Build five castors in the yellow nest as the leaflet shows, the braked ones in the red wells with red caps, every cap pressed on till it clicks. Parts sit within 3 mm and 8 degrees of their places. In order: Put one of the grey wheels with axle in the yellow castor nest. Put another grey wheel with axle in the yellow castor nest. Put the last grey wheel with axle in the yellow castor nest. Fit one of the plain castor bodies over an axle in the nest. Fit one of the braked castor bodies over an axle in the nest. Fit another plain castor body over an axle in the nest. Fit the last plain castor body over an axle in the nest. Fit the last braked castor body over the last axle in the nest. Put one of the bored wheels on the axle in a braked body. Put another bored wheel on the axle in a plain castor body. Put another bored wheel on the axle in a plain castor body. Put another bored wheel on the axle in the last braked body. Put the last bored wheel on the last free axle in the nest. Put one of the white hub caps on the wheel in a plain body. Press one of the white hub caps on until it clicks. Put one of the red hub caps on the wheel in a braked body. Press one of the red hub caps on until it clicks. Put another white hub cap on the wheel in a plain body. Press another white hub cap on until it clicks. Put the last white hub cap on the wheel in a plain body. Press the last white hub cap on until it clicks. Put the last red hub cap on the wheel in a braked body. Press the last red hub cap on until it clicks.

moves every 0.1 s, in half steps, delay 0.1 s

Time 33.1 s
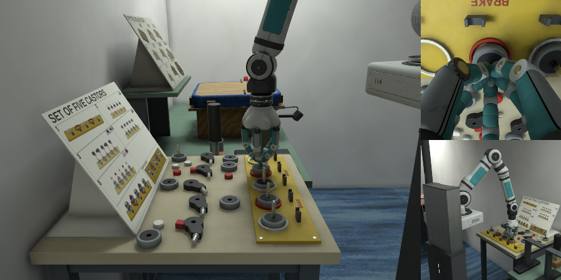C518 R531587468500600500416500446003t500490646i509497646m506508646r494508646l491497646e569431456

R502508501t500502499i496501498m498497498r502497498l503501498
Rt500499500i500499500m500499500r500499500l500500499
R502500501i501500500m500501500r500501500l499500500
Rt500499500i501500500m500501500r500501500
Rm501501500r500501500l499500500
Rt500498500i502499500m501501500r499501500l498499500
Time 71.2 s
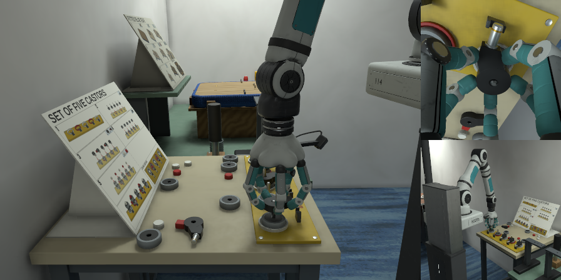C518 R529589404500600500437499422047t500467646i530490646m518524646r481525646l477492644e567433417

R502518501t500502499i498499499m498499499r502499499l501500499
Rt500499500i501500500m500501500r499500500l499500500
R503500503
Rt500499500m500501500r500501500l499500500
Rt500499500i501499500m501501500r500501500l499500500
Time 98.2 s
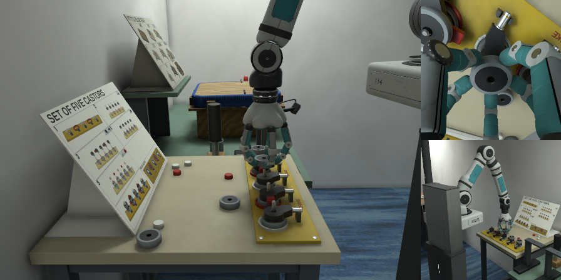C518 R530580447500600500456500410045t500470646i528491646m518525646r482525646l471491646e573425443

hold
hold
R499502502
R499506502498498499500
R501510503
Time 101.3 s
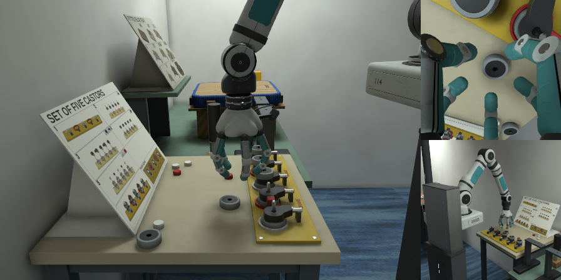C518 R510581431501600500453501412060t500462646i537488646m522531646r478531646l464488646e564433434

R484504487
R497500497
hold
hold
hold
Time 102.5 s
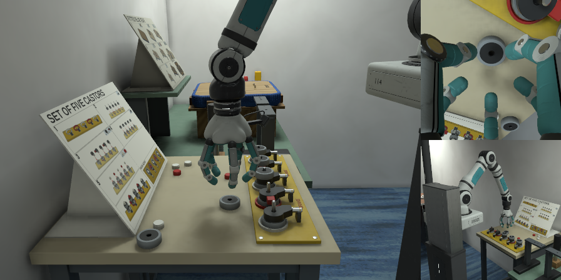C518 R506582428500600500452500412060t500462646i537488646m522531646r478531646l464488646e562434433

R502516501
R502534501498502499500
R502552501
R502562501i499500500m499499500r500499500l501500500
R502552501t500504500i496501500m497496500r502497500l504501500
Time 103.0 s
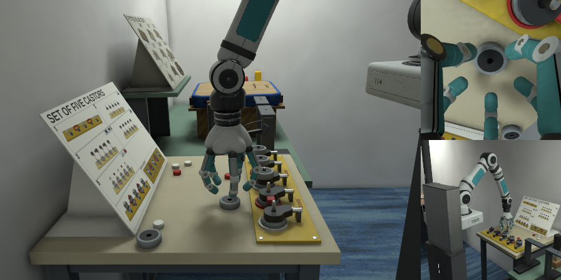C518 R507590428501600499452500412060t500462646i537488646m522531646r478531646l464488646e558439432

R502534501t500507500i492502500r504494500l507502500
R502514501i496501500r502497500l504501500
Ri496502500m498497500r502497500l504501500
Rt500503500i496501500m498497500r502497500l504501500
Rt500501500i499500500m499499500r501499500l501501500
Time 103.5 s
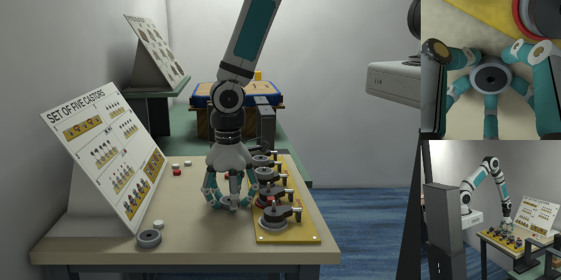C518 R507598428501600499452500412047t500469646i530490647m519526646r481526646l470490646e553445432

Rt500502499i496501498m498497498r502497498l503502498
Rt500505498i492503497m495493497r505493497l508503497
R504496502t500507497i489504495m493491495r507490495l511503495
R504482502m494492496r506491496l510503496
R506462500
R520438500i491503496
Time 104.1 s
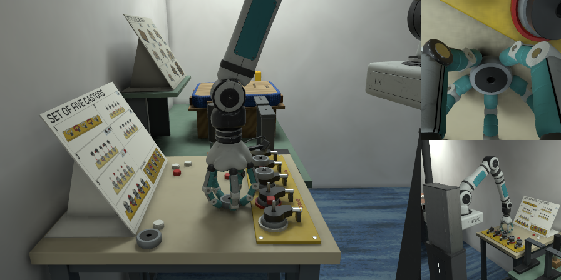C518 R507597428501600499452500412045t500470646i528491646m518525645r482525646l471490646e554444432

R540424497
R559426494
R572440493
R573464492
R566488493
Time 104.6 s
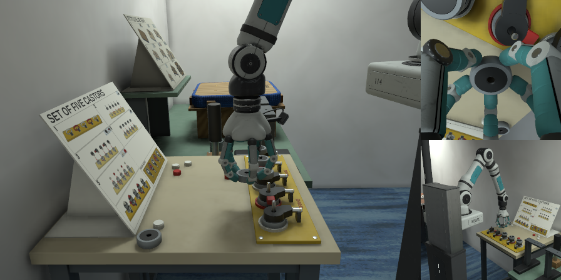C518 R519579426500600499452499412045t500470646i528491646m518525645r482525646l471490646e569428432

R545508495
R524518499
R511514500
hold
hold
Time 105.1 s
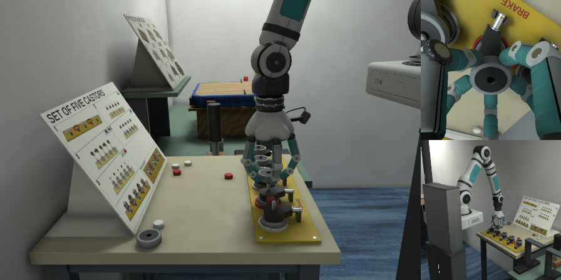C518 R529580425500600499452500412045t500470646i528491646m518525645r482525646l471490646e573426431

hold
R503502503
R501508503502500501500
R501512503
R502514501
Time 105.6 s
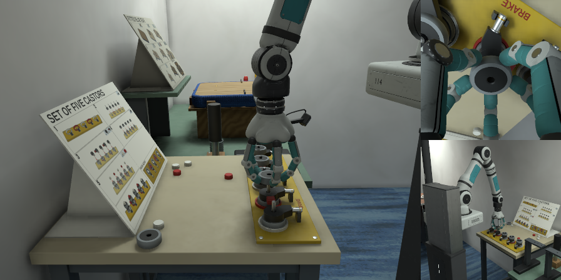C518 R529582425500600500452500412045t500470646i528491646m518525645r482525646l471490646e571427431

R502518501
R502522501
R501522503
R501520503t500505498i494503497m496494497r505494497l507503497
R501512503t500502499i498501499m499498499r502498499l503501499
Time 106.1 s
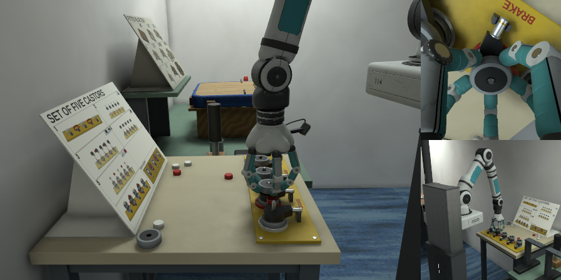C518 R529588425500600500452500412045t500470645i528491646m518525645r482525646l471490646e567430430

Rt500499500i500499500m500501500r499500500l499500500
Rr499500500
Rt500499500i501500500m500501500r499500500
Rt500499500i501500500m501501500r499501500l499500500
Rt500498500i502500500m501501500r499502500l498499500
Ri502500500
Ri503499500r500501500
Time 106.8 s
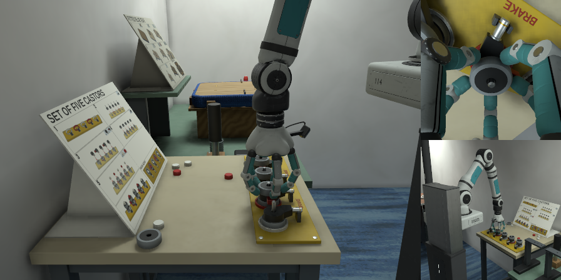C518 R529589425500600500452500412051t500467646i531490645m520527646r480528646l468489646e566431430

hold
Rr500499500
Ri501500501
hold
R502494501
R502478501i499500500
R498460499t500499500i500499500m501501500r500501500
R483456493499498502500i501500500l499500500
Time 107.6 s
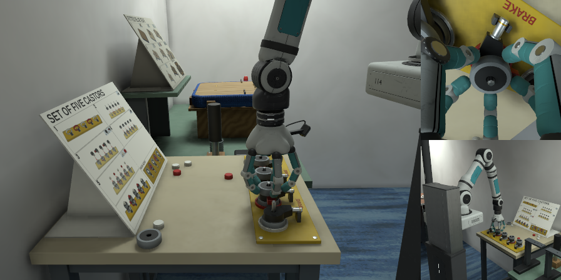C518 R529587425500600500452500412051t500466646i532489646m520527646r480527646l468489646e568430430

R464460483t500497501i502500501m502502501r499502501l497500501
R434472470500496500500r499502501
R413482459501494498500i502500501m501502501
R403492453500494500500i501500500
R402498454499494502500
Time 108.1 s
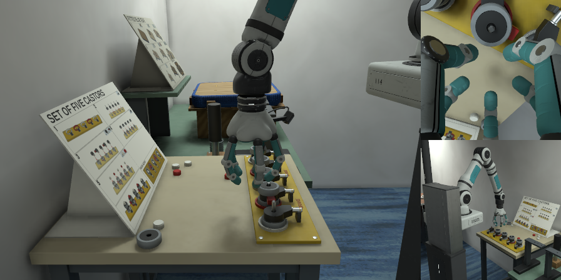C518 R516578418500600501454501411056t500464647i534489647m521529646r479529647l465489647e569429428

R404502455500494500500
R404504455500494500500
R403506453499494502500
R403508453497494501500
R404510455497494501500
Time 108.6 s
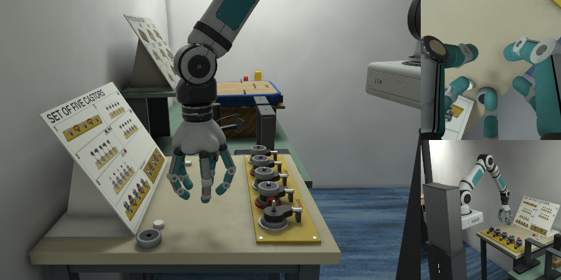C518 R488579405500600501460501409057t500464647i535489647m521530647r479529647l465489647e557443421

R409510458499494502500
R428508465499494502500
R449506476
R474502489
hold
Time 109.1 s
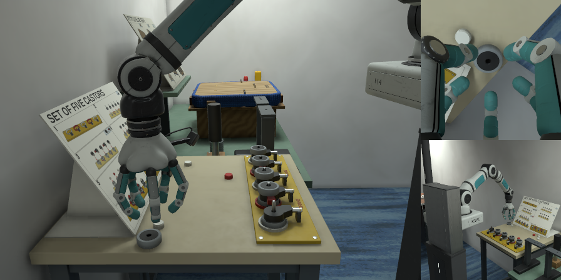C518 R466582394501600500464501407057t500464647i535489647m521530647r479529647l465489647e547461416

hold
hold
R501516503
R501536503499498502500
R501554503
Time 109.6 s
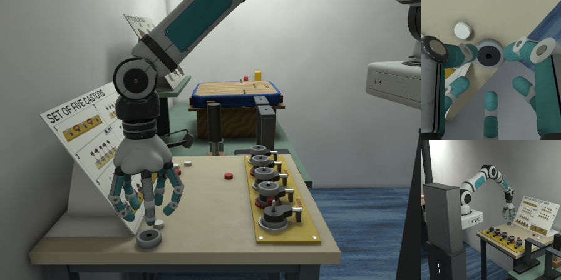C518 R465585394500600500464500407057t500464647i535489647m521530647r479529647l465489647e546464416

R501560503
R504550502
R502530501t500502500i498500500m499498500r501498500l502500500
R502514501t500505500i495501500m497496500r503496500l505501500
Rt500505500m497496500r503496500l505502500
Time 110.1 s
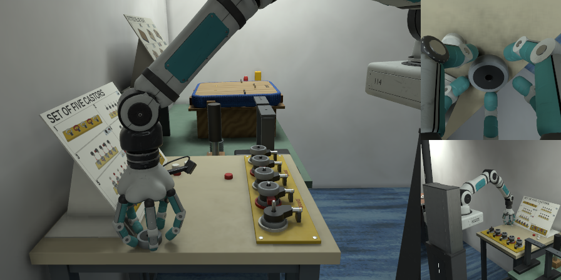C518 R465597393500600500465500406056t500464647i534489647m521529647r479529647l466489647e543471415

R501500503t500505500i495502500m497496500r503496500l505502500
Rt500502499i496501499m498497499r502497499l504501499
Rt500505498i492503497m495493497r505493497l507502497
Rt500508497i488504495m493490495r508489495l512504495
R504494502t500508497i488504495m493490495
R512480503
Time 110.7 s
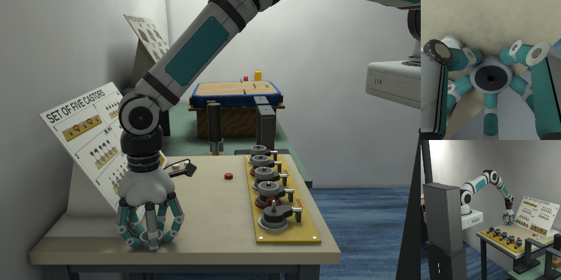C518 R465598394500600500465500406045t500470646i529490646m518525646r482524646l472491646e543471415

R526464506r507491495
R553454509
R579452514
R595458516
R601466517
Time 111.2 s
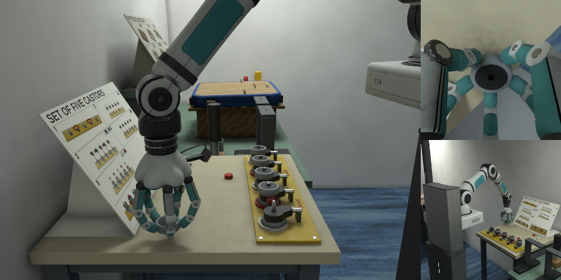C518 R479588396499600500465499406044t500470646i529490646m518525646r482523646l472492646e551452417

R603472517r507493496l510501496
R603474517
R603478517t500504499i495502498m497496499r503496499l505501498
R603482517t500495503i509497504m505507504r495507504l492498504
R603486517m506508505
